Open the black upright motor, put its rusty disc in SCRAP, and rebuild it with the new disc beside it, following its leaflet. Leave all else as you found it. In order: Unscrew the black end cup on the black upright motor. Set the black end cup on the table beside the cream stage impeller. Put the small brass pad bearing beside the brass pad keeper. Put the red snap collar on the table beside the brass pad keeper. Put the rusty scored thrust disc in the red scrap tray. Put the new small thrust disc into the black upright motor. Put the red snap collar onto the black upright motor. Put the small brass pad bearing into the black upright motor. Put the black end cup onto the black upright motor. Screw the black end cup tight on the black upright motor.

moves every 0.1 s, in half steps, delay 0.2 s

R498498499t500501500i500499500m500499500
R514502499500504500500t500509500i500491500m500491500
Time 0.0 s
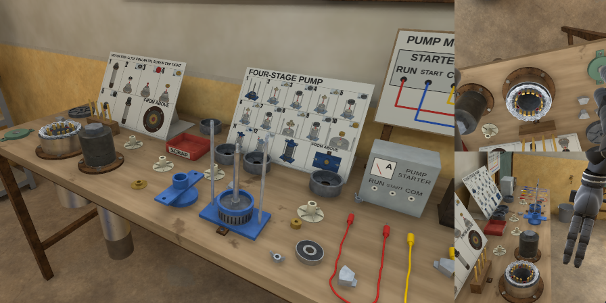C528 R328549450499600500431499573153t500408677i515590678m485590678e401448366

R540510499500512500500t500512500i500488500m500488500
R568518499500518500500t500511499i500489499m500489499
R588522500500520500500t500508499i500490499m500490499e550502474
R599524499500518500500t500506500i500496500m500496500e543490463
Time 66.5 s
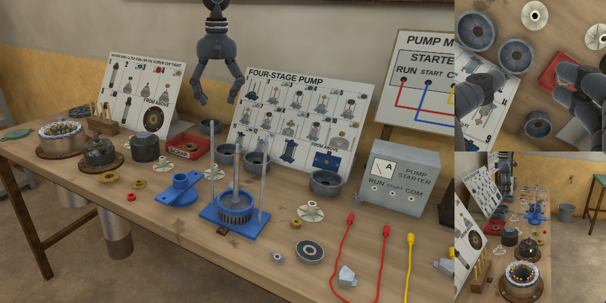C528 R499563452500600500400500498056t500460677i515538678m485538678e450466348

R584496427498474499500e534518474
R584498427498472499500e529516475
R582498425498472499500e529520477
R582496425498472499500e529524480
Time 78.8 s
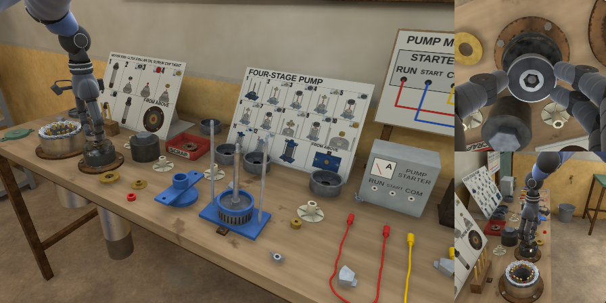C528 R400590454499600500441500581048t500464676i515535678m485534678e447474358

R496506499
R497506500
R497506500i500476492
R497504500
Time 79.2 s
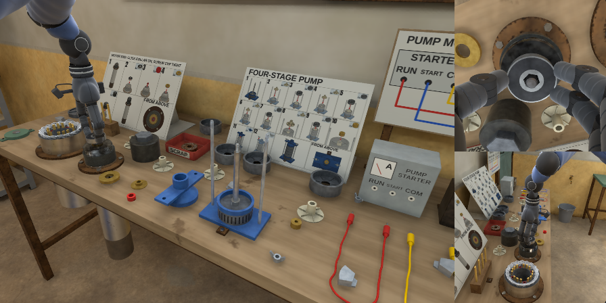C528 R400592454499600500441500581048t500464676i515535678m485534678e448476359

hold
hold
hold
Rt500516496i500480496m500483496
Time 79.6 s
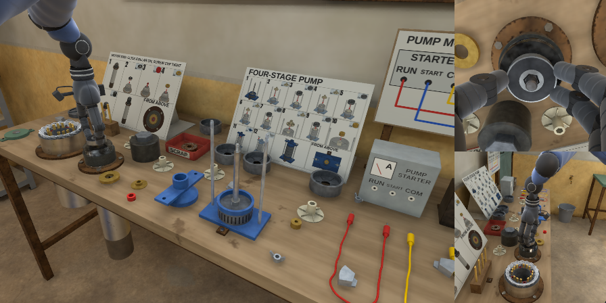C528 R400594454499600500441500581048t500464676i515535678m485534678e448476359

Rt500505503i500497502m500499502
R498498499t500476508i500523506m500524506
Rt500452502i500546503m500547503
Rt500450497i500544499m500547499
Rt500470494i500530495m500529495
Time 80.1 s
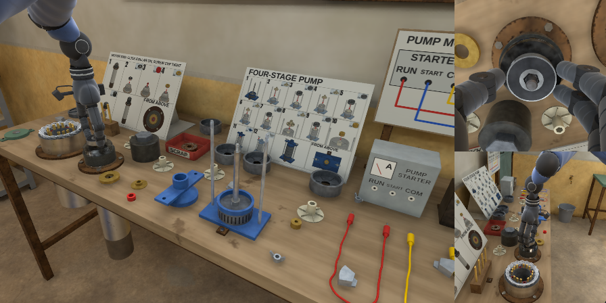C528 R400593453499600500441500581094t500440684i515557684m485557684e448476359

Rt500487495i500517495m500516495
Rt500494497m500508497
hold
R497488500t500507500i500492500m500492500
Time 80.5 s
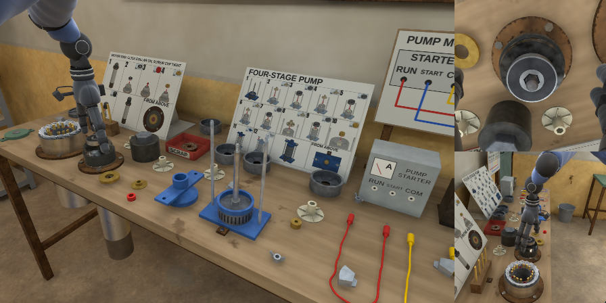C528 R400594453499600500441500581153t500409677i515589679m485589678e448476359

R497472500t500513500i500488500m500488500e491484495
R502460494501498498500t500513500i500489500m500489500
R510458482501494498500t500509499i500490499m500490499
R521464468500488500500t500507500i500490500m500489500
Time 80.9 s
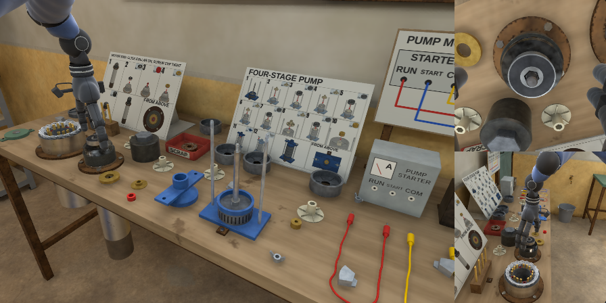C528 R401589453500600500440500580136t500420677i515578679m485578678e447473357

R529470462499482502500t500505500i500489500m500489500
R535480451497478500500t500506500i500489500m500488500
R540486445498478499500t500507500i500489500m500489500e526482446
R543490439500478500500t500508500i500489500m500488500e530482439
